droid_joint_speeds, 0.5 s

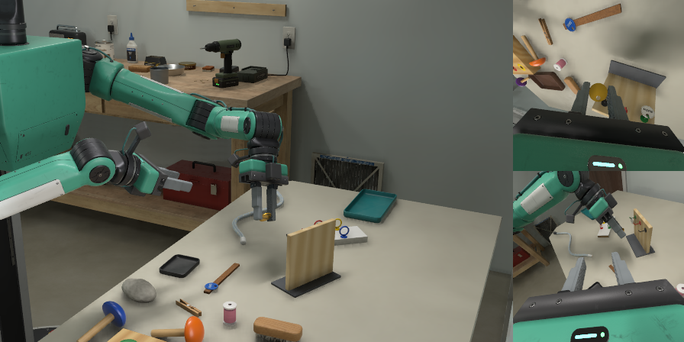R joints 47 57 -45 115 -87 41 -13, 605 -162 252, 45 81 -39, 84 -53 -13, 44. L joints 70 12 -62 67 72 -72 17, 755 -39 151, 22 -47 -85, 53 79 -30, 29. Torso joints 628. Camera 1200 -1274 707, -33 88 -32, 93 36 2

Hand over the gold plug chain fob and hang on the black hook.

[0.01, 0.01, -0.01, 0.02, -0.06, 0.01, 0.08, 0.60, 0.10, -0.18, -0.28, -0.16, -0.47, 0.00, 0.23, 0.80, 0.000]
